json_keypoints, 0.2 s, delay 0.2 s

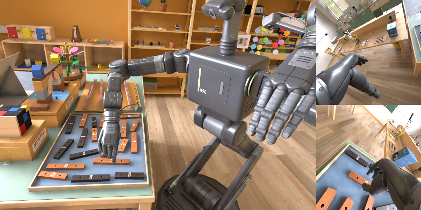R 500 -113 44, -1 0 -100, 61 79 -1, 16, tips 15 25 124, 15 68 125, 6 43 74, -10 40 66, -22 39 59. L 416 342 402, 0 0 -100, -100 0 0, 96, tips 15 12 123, 21 -106 124, 4 -106 125, -13 -107 122, -28 -104 102. Base. Camera 805 450 586, -60 -67 -44, -76 65 7
{"right": {"points": [500.9, -112.9, 163.6, 489.4, -127.6, 43.7, 511.2, -99.2, 43.5], "thumb": [14.9, 24.9, 124.1], "index": [15.3, 68.1, 125.1], "middle": [6.1, 43.3, 73.9], "ring": [-10.1, 39.9, 65.8], "little": [-21.5, 39.3, 59.1]}, "left": {"points": [416.2, 342.5, 522.2, 358.0, 342.2, 402.3, 474.0, 342.4, 402.0], "thumb": [15.1, 12.0, 123.1], "index": [21.1, -105.7, 124.2], "middle": [4.0, -106.2, 125.3], "ring": [-12.5, -106.9, 121.5], "little": [-28.1, -104.4, 102.2]}, "base": [0.0, 0.0, 0.000]}

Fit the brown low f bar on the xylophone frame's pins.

{"right": {"points": [502.4, -115.2, 163.0, 490.8, -130.0, 43.1, 512.9, -101.4, 42.9], "thumb": [14.7, 25.2, 124.2], "index": [15.1, 68.4, 125.2], "middle": [6.0, 43.3, 74.0], "ring": [-10.2, 40.0, 65.5], "little": [-21.3, 39.3, 59.3]}, "left": {"points": [416.1, 342.3, 522.2, 358.0, 342.2, 402.3, 474.0, 342.3, 402.2]}}
